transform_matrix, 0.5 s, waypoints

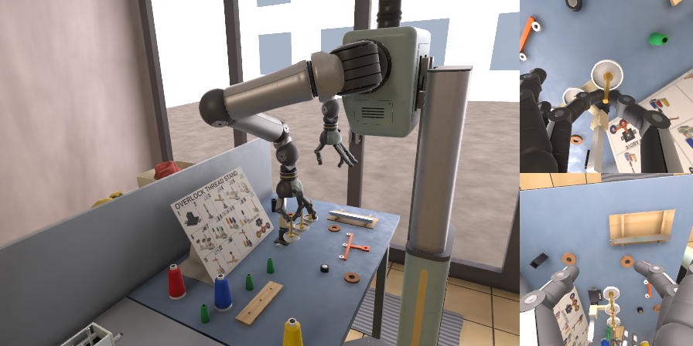R 324 -302 247, 0 0 -100, -100 0 0, 69, tips 0 -44 145, 23 103 129, 0 43 147, -23 100 132. L 321 83 158, -3 -1 -100, 70 71 -3, 2, tips 0 10 144, 23 -78 144, 0 -9 146, -23 -81 144. Base. Camera -169 1039 701, 51 -80 -33, -85 -52 -5
right matrix: 0.001 -1.000 -0.004 0.324 -1.000 -0.001 -0.001 -0.302 0.001 0.004 -1.000 0.247; gripper: 0.069; thumb: 0.000 -0.044 0.145; index: 0.023 0.103 0.129; middle: 0.000 0.043 0.147; ring: -0.023 0.100 0.132
left matrix: -0.712 0.701 -0.030 0.321 0.702 0.712 -0.014 0.083 0.012 -0.031 -0.999 0.158; gripper: 0.002; thumb: 0.000 0.010 0.144; index: 0.023 -0.078 0.144; middle: 0.000 -0.009 0.146; ring: -0.023 -0.081 0.144
base: 0.000 0.000 0.000

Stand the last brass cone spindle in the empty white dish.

right matrix: 0.001 -1.000 -0.004 0.324 -1.000 -0.001 -0.002 -0.303 0.002 0.004 -1.000 0.247; index: 0.023 0.102 0.130; ring: -0.023 0.103 0.129
left matrix: -0.712 0.702 -0.021 0.322 0.702 0.712 -0.009 0.083 0.009 -0.021 -1.000 0.155; gripper: 0.000; thumb: 0.000 -0.004 0.137; middle: 0.000 0.015 0.134
